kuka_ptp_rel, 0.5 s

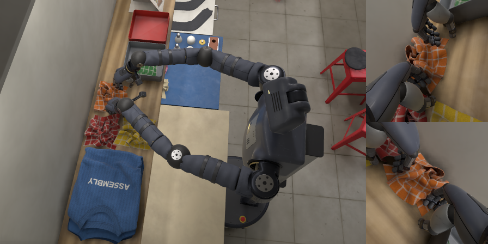R joints 72 25 -58 54 60 -66 1, 736 -207 427, -5 -5 -100, 93 36 -7, 30, tips 15 24 124, 21 69 125, 4 69 125, -13 70 122, -28 72 109. L joints 83 -7 -80 31 72 -56 -1, 725 -61 428, 1 12 -99, -79 61 7, 29, tips 15 -25 125, 21 -69 126, 4 -69 125, -13 -70 121, -27 -71 109. Torso joints 932. Base. Camera 325 503 1784, 6 -39 -92, -98 -19 1

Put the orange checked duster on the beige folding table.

R: PTP_REL {A1 -2.29, A2 5.57, A3 -1.18, A4 10.84, A5 -0.02, A6 -1.31, A7 5.48}
R: GRIP(30.4)
R: SET_index({index_x -0.9, index_y 0.5, index_z 0.7})
L: PTP_REL {A1 0.30, A2 5.06, A3 -4.54, A4 13.82, A5 -1.69, A6 -0.90, A7 10.77}
L: GRIP(29.3)
L: SET_index({index_x 0.1, index_y -1.1, index_z 0.3})
SET_torso({t1 1.0})
